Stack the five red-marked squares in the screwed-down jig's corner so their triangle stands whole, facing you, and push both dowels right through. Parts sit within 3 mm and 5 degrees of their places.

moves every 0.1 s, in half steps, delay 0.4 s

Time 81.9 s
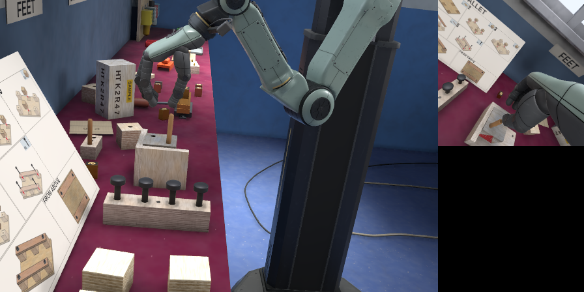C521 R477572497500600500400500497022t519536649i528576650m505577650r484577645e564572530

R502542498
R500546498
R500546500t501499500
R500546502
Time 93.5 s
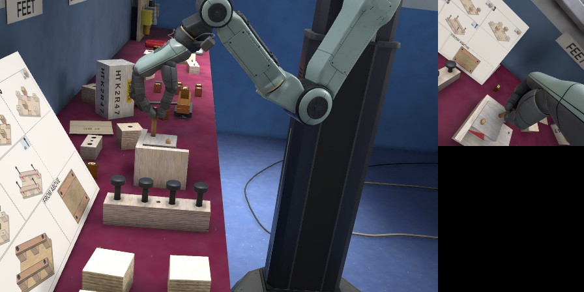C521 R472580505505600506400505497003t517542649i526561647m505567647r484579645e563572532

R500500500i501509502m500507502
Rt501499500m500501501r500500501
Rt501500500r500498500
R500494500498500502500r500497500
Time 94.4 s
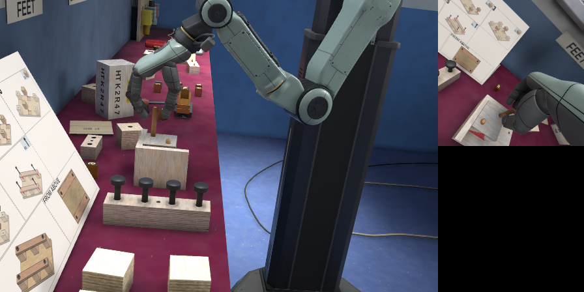C521 R472579505505600505400505497027t519533649i527579650m505579649r484585646e563572532

R500474500498500502500r500497500
R500486500
R500496500498500500500
hold
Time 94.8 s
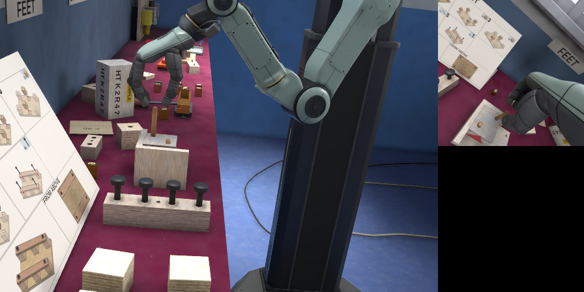C521 R472571505500600501400501497027t519533649i527579650m505579649r484582646e560571532

hold
hold
R490500502
R478500504
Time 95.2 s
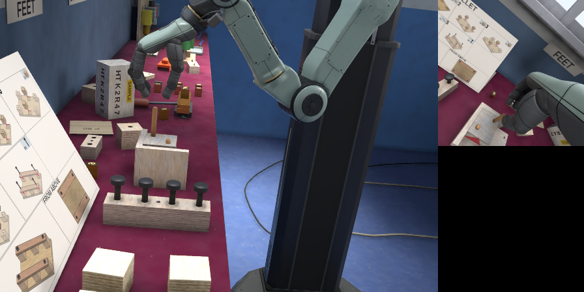C521 R472568505500600500400500497027t519533649i527579650m505579649r484580646e560571532

R472502504
R474506504
R486514502
R498520502
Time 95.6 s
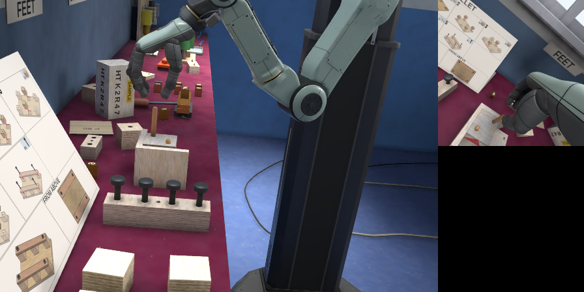C521 R469568506500600500400500497027t519533649i527579650m505579649r484580646e558570532

R502522500
R502522500
R500526500
R500530502
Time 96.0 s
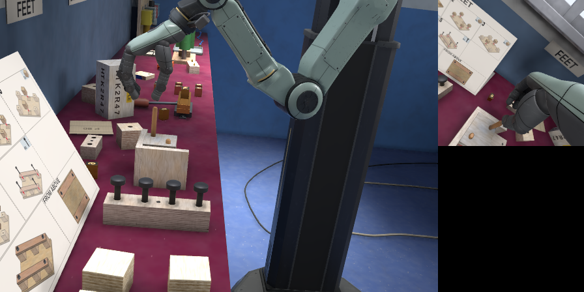C521 R466571506500600500400500497027t519533649i527579650m505579649r484580646e558570533

R502536502
R502538500
R500540500
R500542500
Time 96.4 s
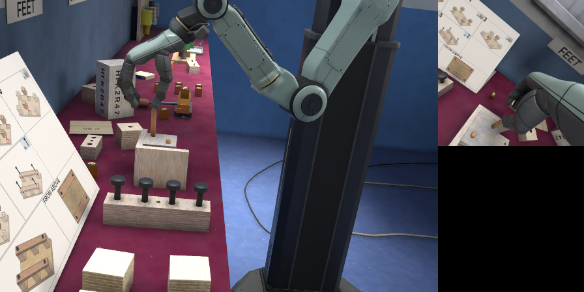C521 R466577506500600500400500497026t519534648i527579650m505579649r484580646e561572534

R500540500
R500538500
R500532500
R500524500
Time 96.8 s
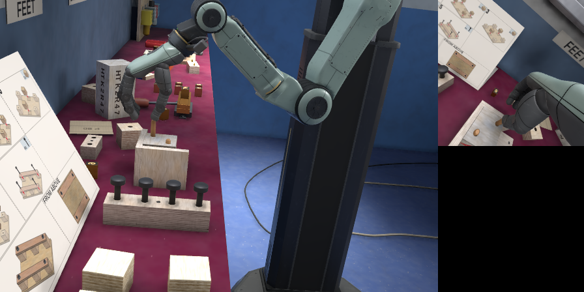C521 R466584506500600500400500497026t519533649i527579650m505579649r484580646e564573535

R500520500
R500522502t501501500
R500524502502500500500
Rt501501501
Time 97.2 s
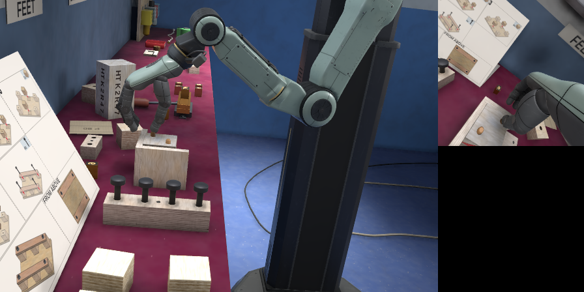C521 R466589506500600500400500497027t519533649i527579650m505579649r484580646e567575536

R498522500
hold
hold
R500518500
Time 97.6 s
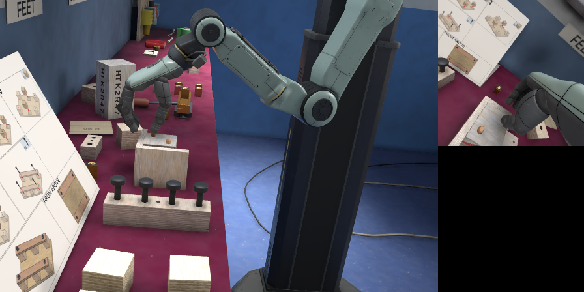C521 R467589506500600500400500497026t520533648i527579650m505579649r484580646e567574536

R500514500
R498508500
R500502500
R500492500
R500484500
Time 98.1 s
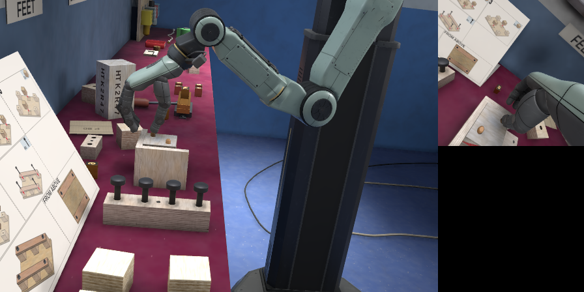C521 R466589506501600500400501497026t519534649i527579650m505579649r484580646e567574536

R500474500
R500470500t499500499
R500478500
R500490500
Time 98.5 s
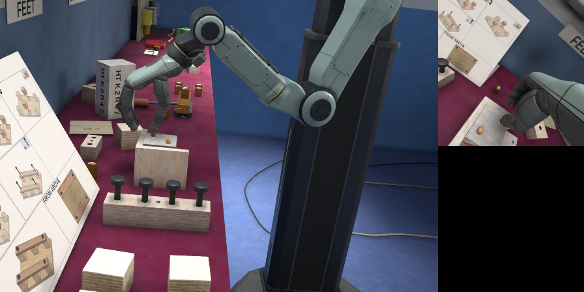C521 R466588506500600500400500497026t520534649i527579650m505579649r484580646e566574536

Rt500499500
hold
hold
R510498502t500496500i500504500m500504500r500504500
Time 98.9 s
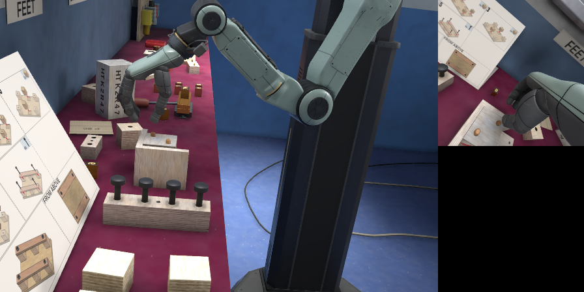C521 R466583506500600500400500497025t519534648i527579650m505579649r484580646e564573535

R522494504t500492500i500508500m500507500r500507500
R540486508t500490500i500510500m500510500r500510500
R556480511t500492500i500508500m500508500r500508500
R572476515t500495500
R580474515
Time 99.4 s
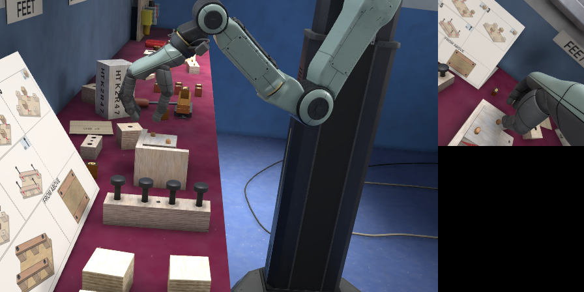C521 R469582507500600500400500497034t519530648i527583650m505583649r484583646e566574535

R576476513
R566480513
R550484511
R534490506
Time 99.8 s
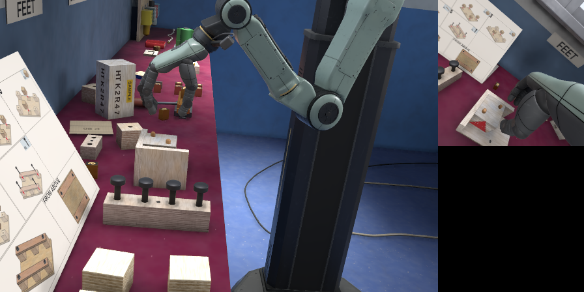C521 R486576510499600500400499497050t519522648i527590650m505590650r484591646e574577537

R518494502
R508498500
hold
R500500500
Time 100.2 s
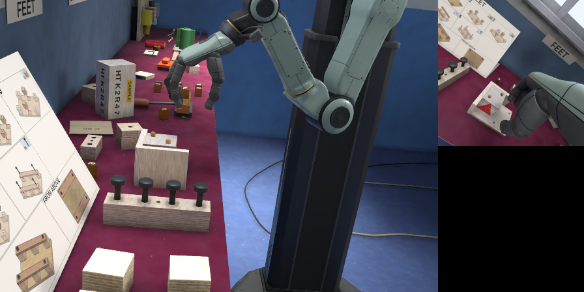C521 R495573512499600500400499497050t519522648i527590650m505590650r484591646e580579539

hold
hold
hold
hold
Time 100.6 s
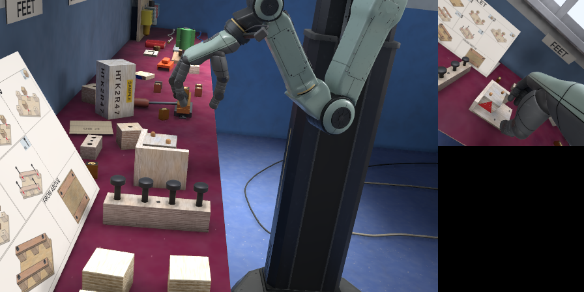C521 R496573512500600500400500497050t519522648i527590650m505590650r484591646e580579539

hold
hold
hold
hold
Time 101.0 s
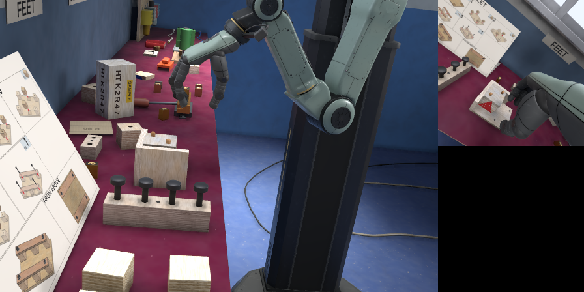C521 R496573512500600500400500497050t519522648i527590650m505590650r484591646e580579539

hold
hold
hold
hold
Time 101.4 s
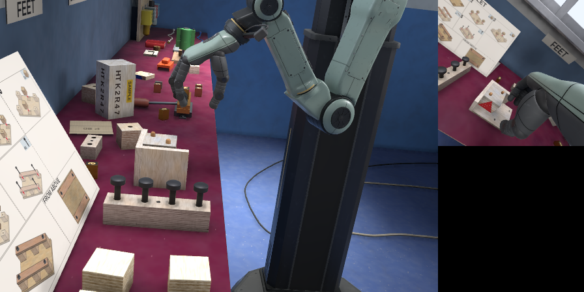C521 R496573512500600500400500497050t519522648i527590650m505590650r484591646e580579539

done
